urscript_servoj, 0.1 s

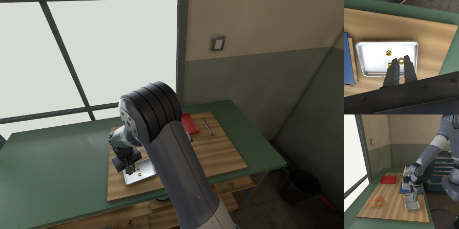R joints -30 44 91 0 46 5, 448 221 77, -1 -1 -100, -42 91 -1, 12. Torso joints 543. Base. Camera 23 134 757, 73 -18 -65, -24 -97 0
servoj([-0.5183, 0.7744, 1.5840, -0.0071, 0.7970, 0.0895])
rq_move(227)
set_torso([0.543])
set_base([0.000, 0.000, 0.0000])

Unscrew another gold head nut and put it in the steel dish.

servoj([-0.5231, 0.8521, 1.5779, 0.0054, 0.7207, 0.3295])
rq_move(255)
